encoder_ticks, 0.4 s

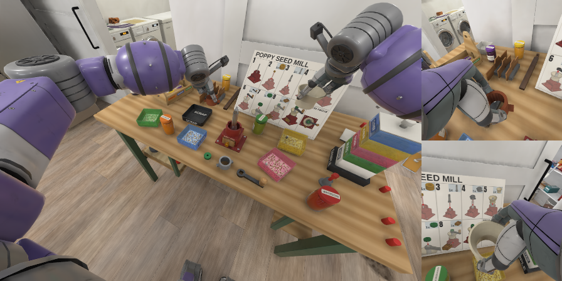R joints 103 34 -71 91 44 -93 102, 638 -153 253, 25 23 -94, 69 -73 0, 71, tips 15 6 124, 24 94 125, 7 89 125, -11 43 56. L joints 105 44 -89 94 47 -70 104, 636 189 173, 23 -29 -93, -77 -63 0, 26, tips 21 -18 124, 14 -74 125, 6 -45 63, -10 -44 55. Torso joints 475. Base. Head 18 49. Camera 138 24 501, 62 21 -76, 31 -95 0
3225,2435,1235,3080,2546,993,3208,71,15,6,124,24,94,125,7,89,125,-11,43,56,3243,2552,1038,3114,2583,1249,3231,26,21,-18,124,14,-74,125,6,-45,63,-10,-44,55,475,0,0,2048,2257,2610

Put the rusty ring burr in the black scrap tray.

3223,2435,1235,3080,2546,994,3209,55,17,36,121,23,75,126,6,74,123,-11,43,56,3177,2558,1023,2953,2560,1381,3190,11,20,-54,112,20,-37,112,6,-45,63,-10,-43,56,476,0,0,2048,2257,2610
